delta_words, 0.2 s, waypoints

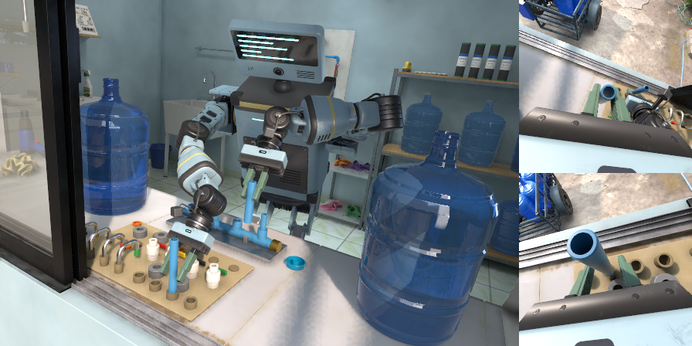R -168 528 809, -33 74 -58, -86 0 50, 44. L 8 306 823, -25 75 -62, -93 -2 35, 20. Base. Camera 608, 3 29 96, 100 -10 0

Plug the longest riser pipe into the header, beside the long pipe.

R right 0 tipaway 0 close 38 L right 0 close 20
